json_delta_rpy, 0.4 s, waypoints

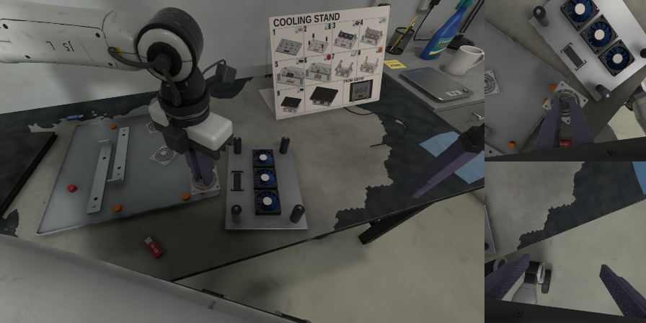R 392 -295 167, 0 0 -100, 0 -100 0, 128. L 358 160 111, -1 1 -100, -30 -96 -1, 14. Base. Head 15 52. Camera 143 19 468, 60 16 -78, 25 -97 0

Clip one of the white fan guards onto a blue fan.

{"right": {"position": {"x": -0.1, "y": 0.0, "z": 0.2}, "rotation": {"roll": 0.1, "pitch": 0.0, "yaw": 0.0}}, "left": {"position": {"x": 15.3, "y": -133.5, "z": -16.9}, "rotation": {"roll": -0.6, "pitch": 0.2, "yaw": -12.6}, "grip": 0.00}, "base": {"forward": -0.2, "left": 0.0, "turn_left": 0.0}, "head": {"pan": -0.1, "tilt": 0.0}}
